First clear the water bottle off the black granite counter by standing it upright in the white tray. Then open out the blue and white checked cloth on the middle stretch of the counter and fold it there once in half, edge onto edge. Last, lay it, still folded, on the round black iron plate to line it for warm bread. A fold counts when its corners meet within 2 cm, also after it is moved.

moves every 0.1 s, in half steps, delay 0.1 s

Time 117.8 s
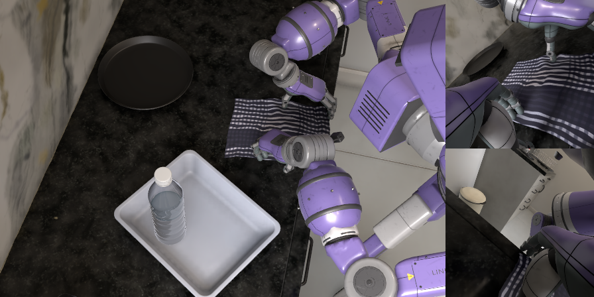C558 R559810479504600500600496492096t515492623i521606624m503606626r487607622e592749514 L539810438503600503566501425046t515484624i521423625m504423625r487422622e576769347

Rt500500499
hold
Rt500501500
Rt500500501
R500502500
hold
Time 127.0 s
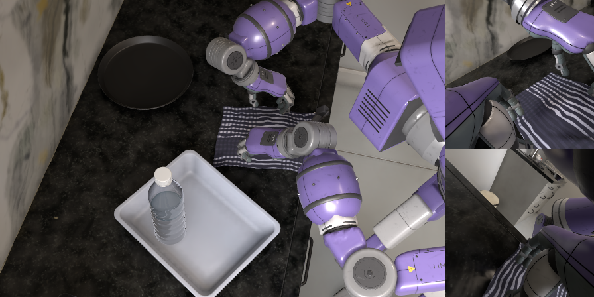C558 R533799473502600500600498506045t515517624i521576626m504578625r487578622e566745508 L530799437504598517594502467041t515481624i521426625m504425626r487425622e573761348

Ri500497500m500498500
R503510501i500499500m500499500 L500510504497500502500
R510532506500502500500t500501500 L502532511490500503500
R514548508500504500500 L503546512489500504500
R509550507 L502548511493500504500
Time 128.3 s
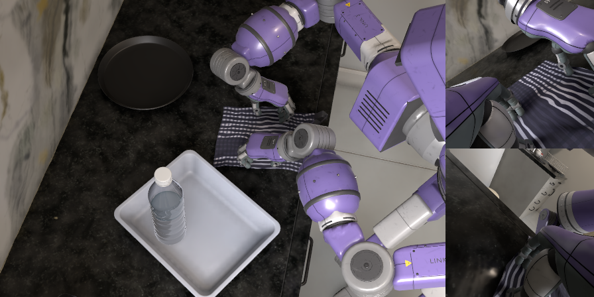C558 R536810474501600500600499504040t515519624i521574626m504575625r487575622e567745509 L530810439501599510594502467041t515481624i521426625m504425626r487425622e574765352

R500504500
hold
R500504500i501501500
Rm499500500
Lm500499501
hold
Rt500501500i500499500m500498500r500498500 Lt500499500i500501500m500500501r500502500
Rt500505500i500495500m500495500r500494500 L500504500t500495500i500505500m500505500r500505500
Lr500505500
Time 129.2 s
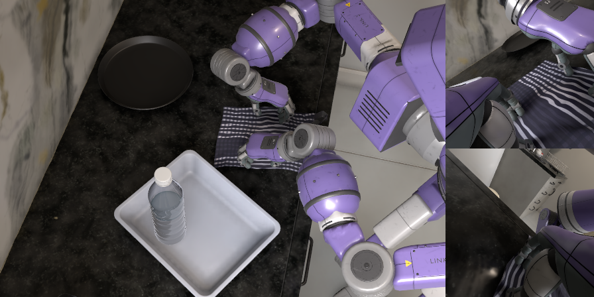C558 R536810474501600500600499504039t515519624i521574625m504574625r487574622e567745509 L530810439501599510594502467039t515480624i521426625m504426625r487427622e574765352

Ri500494500m500495500r500494500 Li500505500m500505500r500505500
Rt500504500i500494500m500495500r500494500 Lt500496500i500505500m500505500r500505500
Rt500504500i500495500m500495500r500494500 Li500505500m500505500r500506500
Rt500504500i500494500m500495500r500494500 Lt500496500i500505500m500505500r500506500
Rt500505500i500494500m500495500r500494500 L500506500t500496500i500505500m500505500r500506500
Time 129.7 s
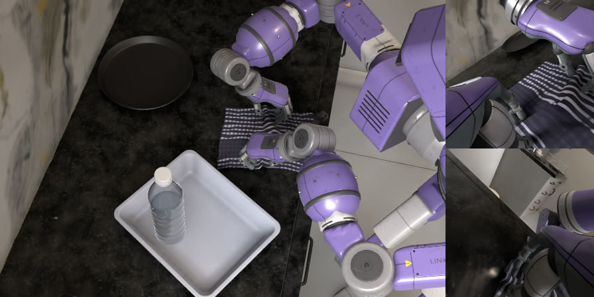C558 R536810474501600500600499504024t515525624i521564626m504565625r487563622e567745509 L530810439501599510594502467024t515475624i521435625m504435625r487436622e574766352

Rt500505500i500494500m500495500r500494500 Lt500496500i500505500m500505500r500506500
Rt500505500i500494500m500495500r500494499 Lt500496500i500505500m500504500r500506500
Rt501505500i500494500m500495500r500494499 L497504499t500496500i500505500m500504500r500506500
Rt501505500i500494500m500495500r500494500 Lt500495500i500505500m500504500r500506500
Rt501506500i500494500m500495500r500495500 Lt500495500i500505500m500504500r500506500
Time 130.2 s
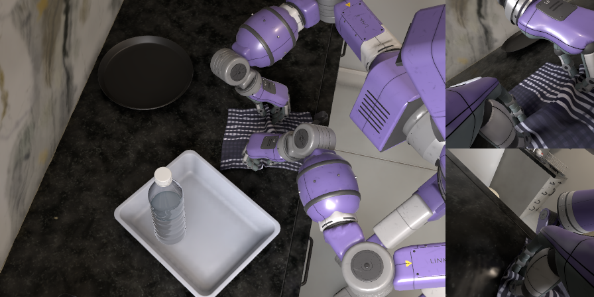C558 R536810474501600500600499504010t514531625i521556626m504558625r487554621e567745509 L530810439502599510594502467013t516470624i521442626m504442625r487445622e574766352

Rt501506500i500494499m500495500r500495500 Lt499495500i500506500m500504500r500506500
Rt501506500i500493498m500495500r500495500 L500506500t499495500i500506500m499504500r500506499
Rt501506500m500495500 Lt499495500i500506499m499504500
Rt501502500m500495500 Lt500495500i500506498m500504500
Rt501507498i499497499m500498499 L499504498t500494499m500505500
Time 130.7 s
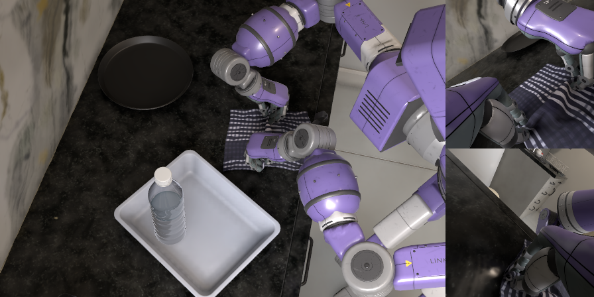C558 R536810474501600500600499504000t514536625i522550626m504550626r487547622e567745509 L531810439501599511594502467001t515464625i522449626m504447625r487453621e574766352

Rt502513496i499493497m501497498 Lt500498499m500505500
Rt502518494i498491496m501496497 Lt500496499i499502499m500501499
Ri499490496 L499506498t501490498i499505499m501501499
Rm500496498 Lt501485495i499507497m501502498
Lt502483494i499509496m500504498
hold
Lm500504498
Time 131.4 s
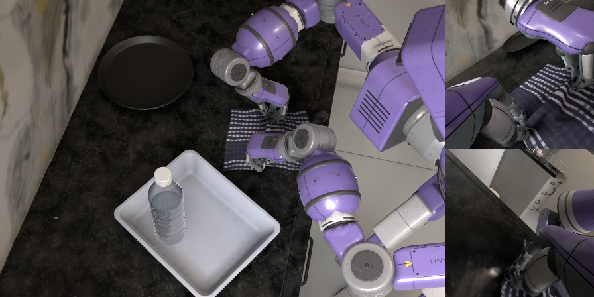C558 R536810474501600500600499504000t514537625i523550625m504550625r487547622e567745509 L531810439501599510594502467000t515463625i522448626m504449625r487453621e574766352

Lt501485495i498510497
hold
hold
hold
hold
R497494502502500503500 L495494499501500502500
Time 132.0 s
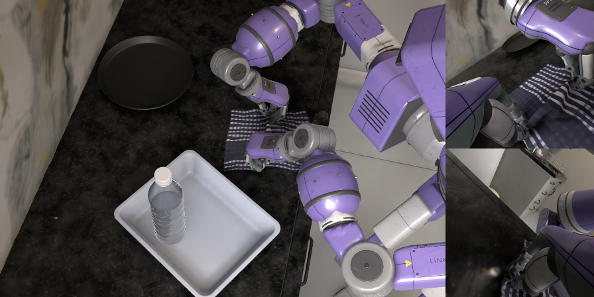C558 R536810474501600500600499504000t514537625i523550625m504550625r487547622e567745509 L531810439501599511594502467000t515463625i521449626m504449625r487453621e574766352

R492480502502500508500 L490482499503500505500
R485464502503500512500 L484466500504500511500
R479452501503498517500 L478454499506500515500
R475444501503498521500 L472444500507500517500
R470442501504500523500 L468440500507502519500
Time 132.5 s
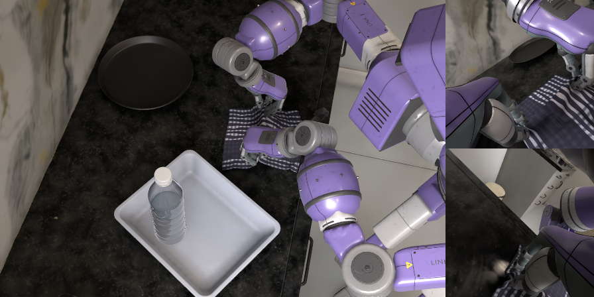C558 R531799474487599502599513505000t514537625i523550625m504550625r487547622e570746510 L525800439491598515593514467000t515463625i521449626m504449625r487453621e574763351

R463434504504502526500e501494502 L463434501509504523500e492474491
R458432504503504528500e497480499 L459432501510504524500e491460485
R454438501505504527500e492480498 L453436502509504527500e491458489
R450452502504502526500e485488495 L448450503508504525500e496474493
R442466504503500521500e479492492 L441466502508502521500e498488501
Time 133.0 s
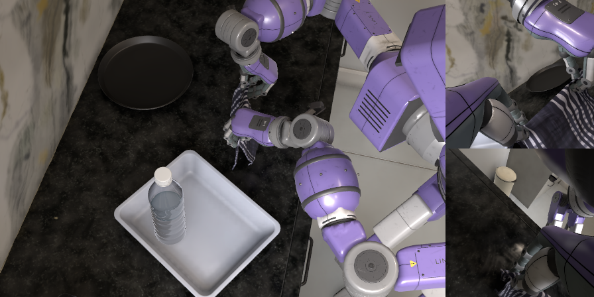C558 R519784475465594506594535504000t514537625i523550625m504550625r487547622e570743509 L514784440472593522587535465000t515463625i521449626m504449625r487453621e572755348

R438476504503500517500 L438476502507502517500e497494511
R451486503502500515500 L453486502505502513500
R475496501502500511500 L477498500503500510500
R517516497501500502500 L517518497499498503500
R551536493500500496500 L550536491497498495500
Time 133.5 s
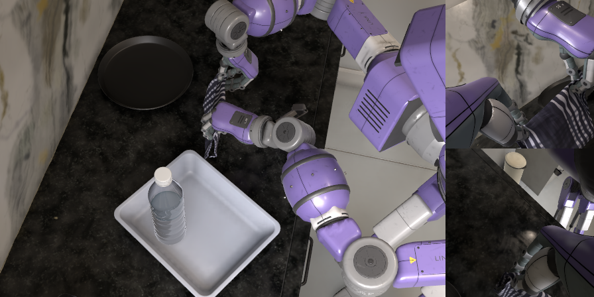C558 R509780475454588507589546504000t514537625i523550625m504550625r487547622e566742508 L504780440461588526582546466000t515463625i521449626m504449625r487453621e572755349

R571546490499500494500 L570546489498500492500
R573550489498500492500 L573550489498500492500
R568552490498500489500 L568552490498500492500
R562552491498500489500 L562554491497500490500
R556550492498500489500 L556552492498500489500e521556492
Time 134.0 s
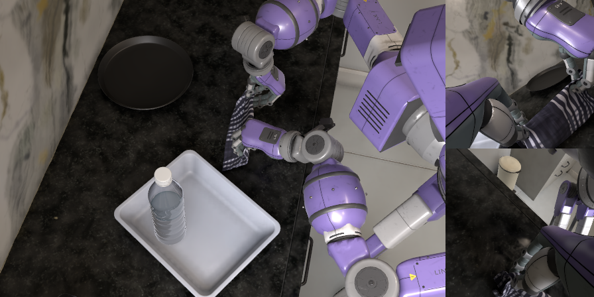C558 R526793473460591507591540504000t514537625i523550625m504550625r487547622e576744511 L521793438467591525585541466000t515463625i521449626m504449625r487453621e574763343

R551548493497500490500 L551548493498500489500e531576498
R551546493497500490500 L550548494498500489500e538580501
R547542493498500489500e521514504 L545544494498500492500e533562501
R536536495499500491500 L536536495498500492500e529550502
R524526497 L525526495499500494500e525540504
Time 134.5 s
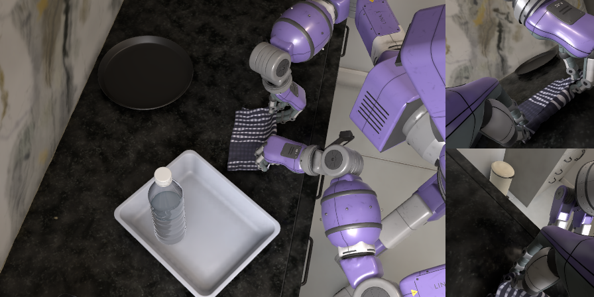C558 R540805471468595505595532504000t514537625i523550625m504550625r487547622e583746513 L535806436475594523588532465000t515463625i521449626m504449625r487453621e582781342

R512512500 L512514497e515524502
R504504500499500498500
R500500500
hold
Ri497491497
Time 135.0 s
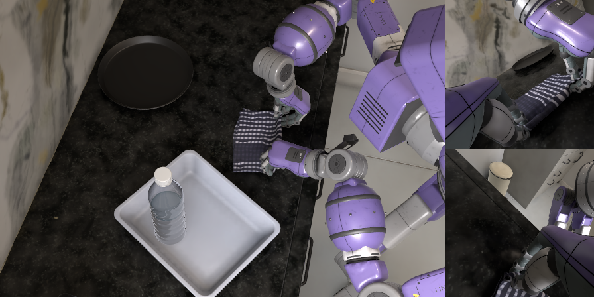C558 R543808470469595505595531503000t514537625i523550625m504550625r487547622e585746513 L537808435476594523589531465000t515463625i521449626m504449625r487453621e586786343

Rt502510497i498498499m500502499r500505500 Lt501491496i499503498m500499499r500494501
Rt502497499i499513502m500512500r500511500 Lt500503499i500490501m500490500r499485501
Rt502489499i500519501m500515500r499520500 Lt500511500i500484500m500487500r499482501
Rt502487499i500520500m500514500r500514500 L500498500t501512500i500482500m500485500r501489499
Rm500510500r501509500 Li500487499r501491499
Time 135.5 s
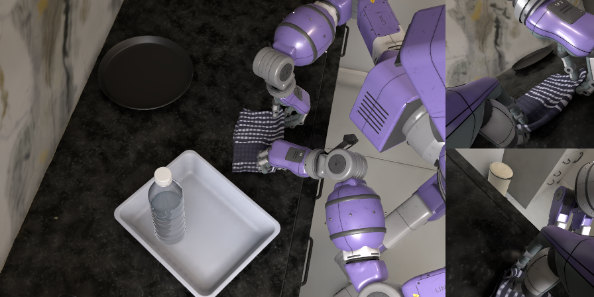C558 R542808470469595505595531503016t515531624i521561628m504562625r487562622e585746513 L537808435476594523589531465015t515469624i521440627m504438625r486438622e586786343

Rt500496500i500505498r501505500 Lt500504500i500495499m500496501
Lt500501500
Rr500503500
R500496500 L500498500
R500492500499502498500 L500494500
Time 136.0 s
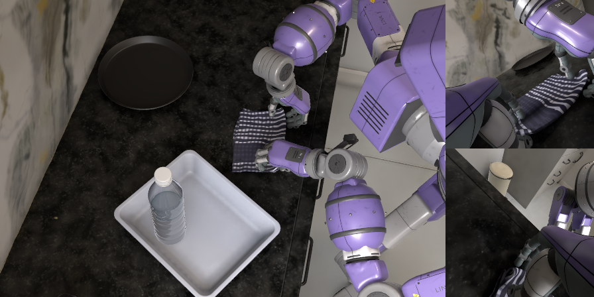C558 R542808470469595505595530503030t515524624i521569625m504570625r488570622e585746513 L537808435476594523589531465029t515475624i521432626m504432626r487431621e586786343

R498486501499508494500 L497488499498506497500
R496478505496516489500 L492482495494512494500
R491464512493522483500 L485470486493518492500
R486454520492528479500 L479458480492522491500e469434472
R481458523491542480500 L479456476491524489500e464412466
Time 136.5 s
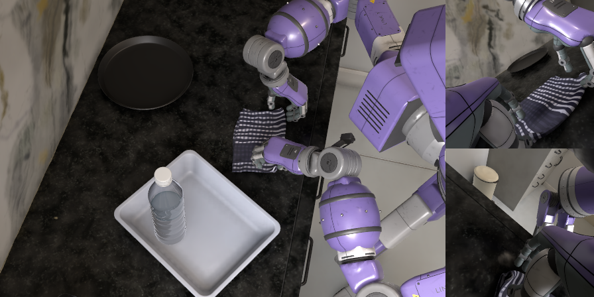C558 R541800473482598504597518486030t515524624i521569625m504570625r488570622e583747513 L535801433485597521585524453029t515475624i521432626m504432626r487431621e581777339

R474470522491558485500 L479458473489524490500e470410464
R461478521490576487500 L483458468492524491500e479414464
R447482517492588491500 L488460463492522491500e486416464
R440488512493592492500 L488464460491522489500e494424466
R436492510493596492500 L490466459491522489500e496426474
